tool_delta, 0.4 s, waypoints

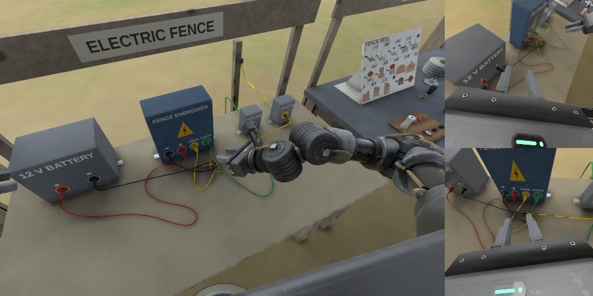R 8 496 388, -61 58 54, 66 0 75, 30. L -462 382 227, 50 58 65, 79 1 -62, 30. Base. Camera 681, 0 77 64, 100 0 0

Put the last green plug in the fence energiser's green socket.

R500498495501500499500 L500500500 B500500500
